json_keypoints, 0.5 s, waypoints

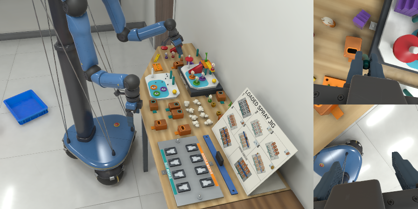R 387 -403 903, 0 0 -100, -5 -100 0, 94. L 549 248 939, 32 18 -93, 49 -87 0, 15. Base. Camera 681 -1436 1894, -13 75 -64, 98 18 1
{"right": {"points": [387.1, -402.3, 1023.0, 390.4, -345.6, 902.9, 384.2, -459.4, 903.0]}, "left": {"points": [511.5, 227.0, 1051.0, 558.0, 233.1, 939.2, 540.8, 263.4, 939.1]}, "base": [0.0, 0.0, 0.000]}

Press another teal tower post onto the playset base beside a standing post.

{"right": {"points": [387.3, -402.3, 1022.9, 390.6, -345.5, 902.8, 384.4, -459.3, 903.0]}, "left": {"points": [450.0, 106.5, 1030.9, 492.3, 118.7, 918.8, 482.4, 136.1, 918.7]}}
